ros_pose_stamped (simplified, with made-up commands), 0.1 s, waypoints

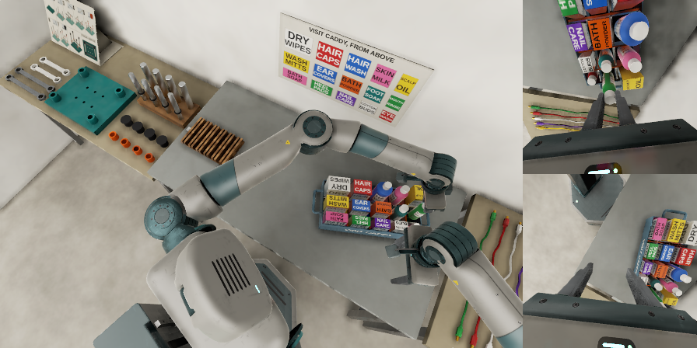R 444 -240 1067, 0 0 -100, 78 63 0, 80. L 711 -217 980, 22 -27 -94, 78 63 0, 25. Base. Camera 116 -85 1890, 27 33 -90, 73 -68 -3
right_pose: {position: {x: 0.4441, y: -0.2403, z: 1.0673}, orientation: {x: -0.431, y: -0.902, z: 0.001, w: 0.000}}
right_gripper: {position: 0.0797}
left_pose: {position: {x: 0.7109, y: -0.2165, z: 0.9801}, orientation: {x: 0.425, y: 0.888, z: -0.074, w: 0.158}}
left_gripper: {position: 0.0246}
base: {forward: 0.0000, left: 0.0000, turn_left: 0.000}

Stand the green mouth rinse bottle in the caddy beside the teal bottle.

right_pose: {position: {x: 0.4447, y: -0.2405, z: 1.0673}, orientation: {x: -0.431, y: -0.902, z: 0.001, w: 0.000}}
right_gripper: {position: 0.0807}
left_pose: {position: {x: 0.7112, y: -0.2161, z: 0.9226}, orientation: {x: 0.426, y: 0.888, z: -0.074, w: 0.157}}
left_gripper: {position: 0.0223}
base: {forward: 0.0000, left: 0.0005, turn_left: 0.000}
